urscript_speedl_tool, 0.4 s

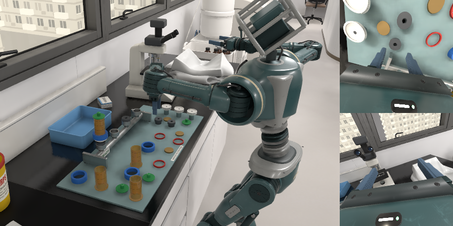R 273 467 1845, -81 1 58, 58 -1 81, 110. L -43 724 1469, 1 100 0, -22 1 -98, 55. Base. Camera 1662, 1 45 89, 100 -3 0

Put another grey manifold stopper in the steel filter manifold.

speedl(in_tool([0.000, 0.000, 0.000, 0.00, 0.00, 0.00]), a=5) # right
rq_move(0) # right
speedl(in_tool([0.009, -0.011, 0.022, 0.00, 0.00, 0.00]), a=5) # left
rq_move(127) # left
set_base([0.000, 0.000, 0.000])
